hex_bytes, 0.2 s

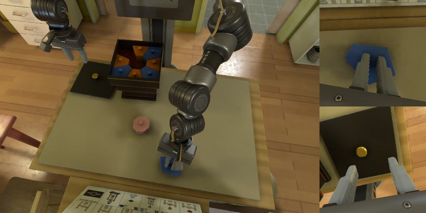R -323 542 499, 0 100 0, -98 0 20, 50. L 43 639 104, -17 91 -37, -91 0 41, 12. Base. Camera 696, 1 89 46, 100 -1 0

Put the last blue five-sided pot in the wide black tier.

8008008008008008008B97DF8487947F57FE819EAD800800800
